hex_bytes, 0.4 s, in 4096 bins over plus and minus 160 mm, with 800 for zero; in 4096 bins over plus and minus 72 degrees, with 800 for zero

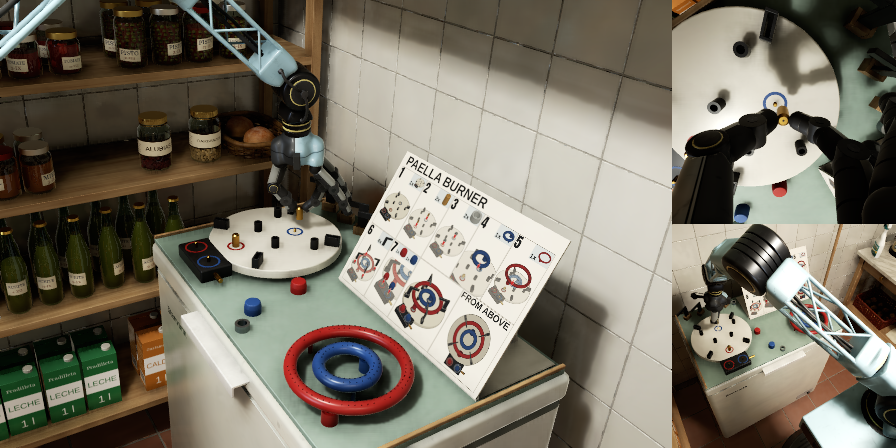R -46 658 1356, 5 99 12, 100 -6 2, 11, tips 0 -19 176, 30 106 171, 0 15 178, -30 105 171. Base. Camera 1623, 2 46 89, 100 -5 0

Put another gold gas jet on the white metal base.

7E17A18B27FC8047F0FFF800800800800800800800800800800800800800800800
